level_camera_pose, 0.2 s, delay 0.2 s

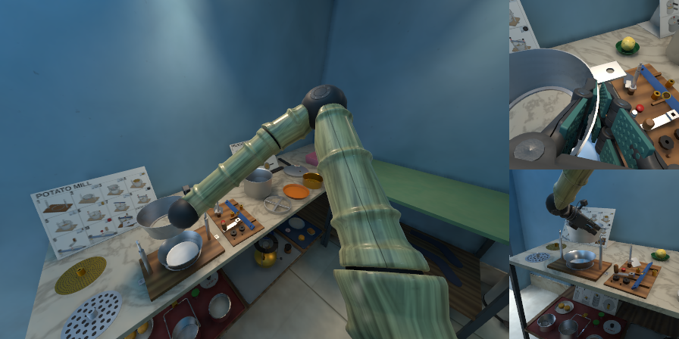R -265 456 562, -28 55 79, 95 28 13, 6. Camera 673, 0 44 90, 100 0 0
R434614391472555579595528513006

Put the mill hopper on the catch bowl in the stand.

R446617381473555579595529513000
